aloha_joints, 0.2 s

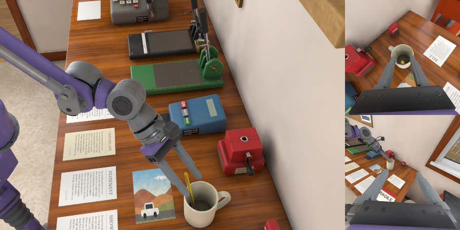R joints 11 12 105 74 82 76, 513 -55 333, 28 91 -32, 96 -25 14, 80. L joints 25 11 129 26 45 145, 500 358 131, 68 2 -73, 3 -100 0, 40. Torso joints 286. Camera 690 49 783, -40 52 -76, 80 60 -1
[0.443, 0.196, 2.245, 0.462, 0.787, 2.533, 0.50, 0.198, 0.207, 1.826, 1.285, 1.437, 1.329, 1.00, 0.286]

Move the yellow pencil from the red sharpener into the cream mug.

[0.459, 0.145, 2.211, 0.475, 0.801, 2.518, 0.75, 0.199, 0.206, 1.826, 1.286, 1.437, 1.329, 1.00, 0.286]
